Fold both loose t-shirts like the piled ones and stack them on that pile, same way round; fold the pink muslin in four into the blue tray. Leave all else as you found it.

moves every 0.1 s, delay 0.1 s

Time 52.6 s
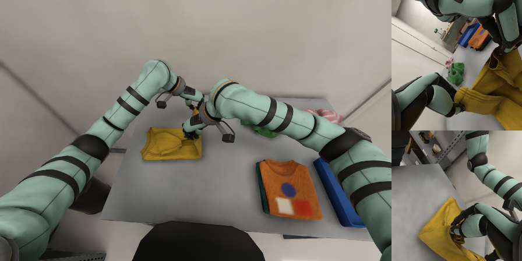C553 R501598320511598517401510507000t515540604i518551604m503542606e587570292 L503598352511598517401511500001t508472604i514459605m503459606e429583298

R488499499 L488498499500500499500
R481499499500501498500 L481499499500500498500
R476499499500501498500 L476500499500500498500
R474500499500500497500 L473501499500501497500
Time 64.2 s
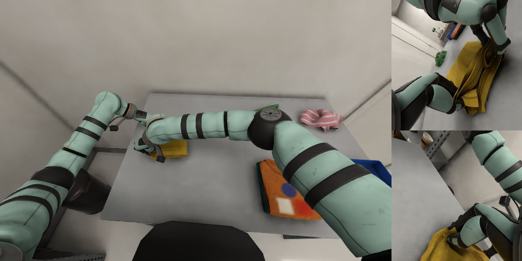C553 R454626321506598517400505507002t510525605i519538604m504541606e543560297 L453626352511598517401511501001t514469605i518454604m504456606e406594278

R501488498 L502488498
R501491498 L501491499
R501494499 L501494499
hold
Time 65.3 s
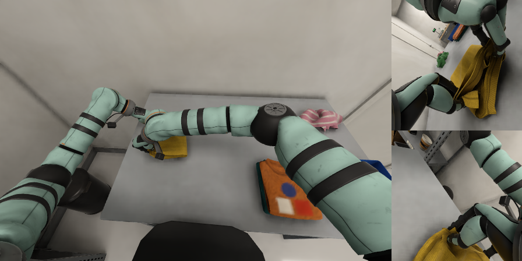C553 R454622321506598517400505507002t510525605i519538604m504541606e544557298 L454622352511598516401511500001t514469605i518454604m504456606e405592280

R501505499 L500504497496500499500
R500505499 L500505497496500499500
R500504499 L501504498497501499500
R501502498 L501502498
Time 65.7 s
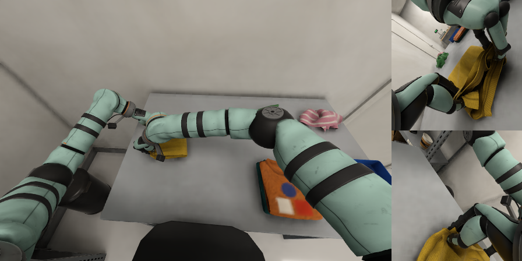C553 R454625321506598517400505507002t510525605i519538604m504541606e543559297 L453625351513599510401514500001t514469605i518454604m504456606e406592280

L501500498499500500500
hold
hold
hold
L499498499499500499500i499507497
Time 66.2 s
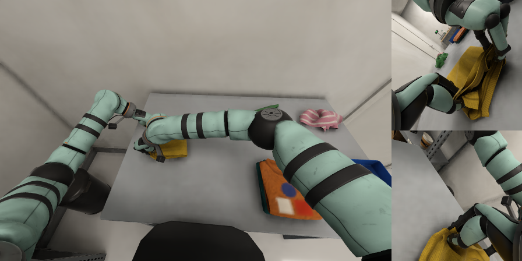C553 R454626321506598517400505507002t510525605i519538604m504541606e543560297 L453626351514599508401514500001t514469605i518454604m504456606e406592281

L497498499498500499500t500492497i499500500m499499499
L496498499498500499500t499509500i500486502m499485500
L497498499498500499500t499522500i501477501m500475499
L497499499498500499500t499524500i501479500
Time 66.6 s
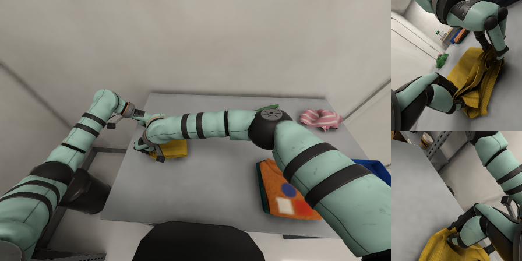C553 R454626321506598517400505507002t510525605i519538604m504541606e543560297 L452626351516599506401516500005t514469604i517450605m503452606e406592281

L497499499498500499500m500486500
L498498499498501499500t500507500m500495500
L498498499498501499500t500502500i500499500m500498500
L498498499498500499500
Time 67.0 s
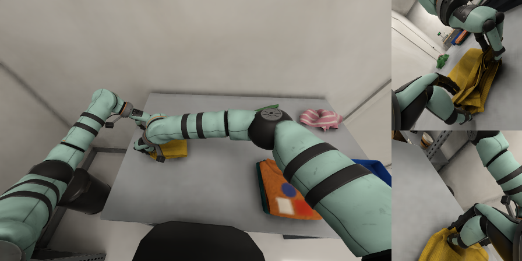C553 R454626321506598517400505507002t510525605i519538604m504541606e543560297 L451626351517598502402517500049t512491604i518430605m503430606e406591282

L498499499
L499499499499500500500
L499498498
L499498498
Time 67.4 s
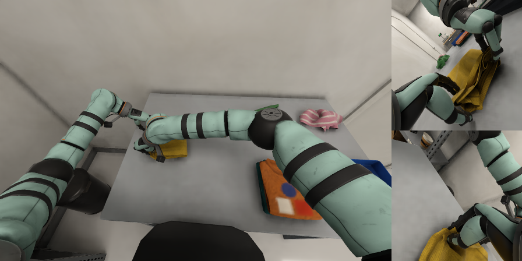C553 R454626321506598517400505507002t510525605i519538604m504541606e543560297 L450626351519598500402519500050t512492605i518430605m503430605e406590282

hold
L500500499
L500501499
L500503498
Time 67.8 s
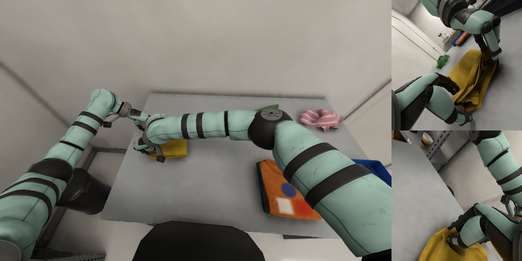C553 R454626321506598517400505507002t510525605i519538604m504541606e543560297 L449626351519598500402519500050t512492605i518430605m503430605e406590282

L500505498
L500505498
L500505498
L500503499500500500500
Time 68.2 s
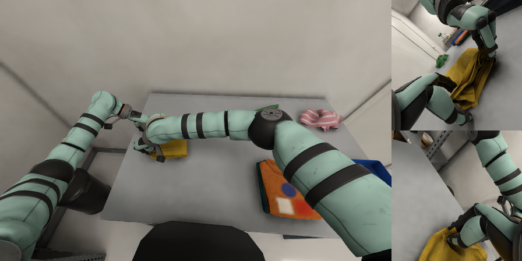C553 R454626321506598517400505507002t510525605i519538604m504541606e543560297 L449629351519598500402519500050t512492605i518430605m503430605e407591282

hold
L501502499
hold
L501502499500500499500t500497500i500503500m500503500
L502502499500500498500t500495500i500506500m500505500
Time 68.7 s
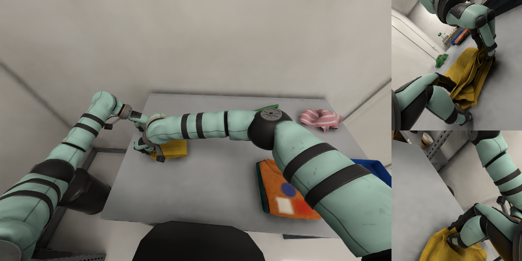C553 R454626321506598517400505507002t510525605i519538604m504542606e543560298 L448629351518598500402518499049t513491604i518430605m503430605e407591283

L503502498m500505500
L504503498500500498500t500495500i500505500m500505500
L505503499500500497500t500495500i500505500m500505500
L505503499m500505500
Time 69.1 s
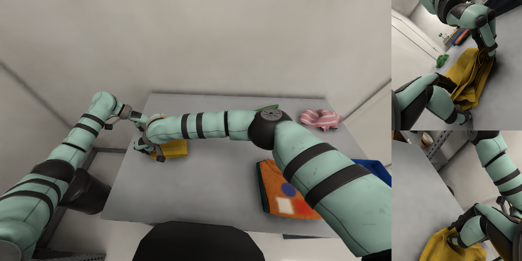C553 R454626321506598517400505507002t510525605i519538604m504542606e543560298 L449629351520598500402520499043t512490604i518435605m503435605e407591282

L504503498499500497500t500495500i500505500m500505500
L504503498t500495500i500504500m500505500
L504504499500500497500i500504500m500505500
L504504499t501495500i500505500m500506500
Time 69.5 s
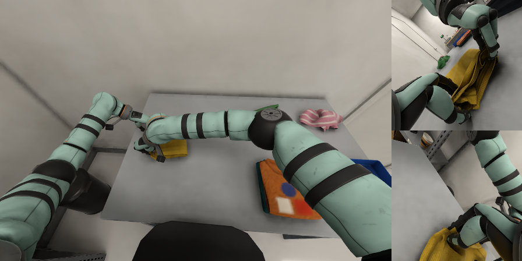C553 R454626321506598517400505507002t510525605i519538604m504542606e543560298 L450629351522598499402522499035t512488604i518441605m503441605e408592283

L504504498500501497500t500495500m500506500
L505504498i500505500m500506499
L505504499500500497500t500495500i500505500m500506499
L504504499i500505500m500506500
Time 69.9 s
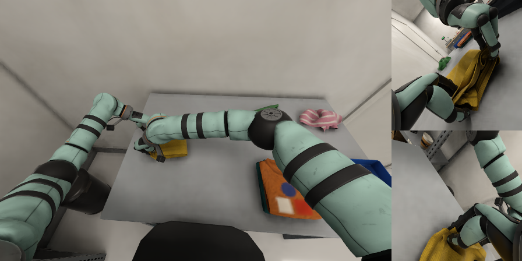C553 R454626321506598517400505507002t510525605i519538604m504542606e543560298 L451629351525597499403525500025t513484604i518445605m503447605e408592283

L504504498500500497500t500496501i500505500
L505504498i500506500m500505500
L504504498500500498500t500496501i500506500m500506500
Lt500495500i500507499m500506499
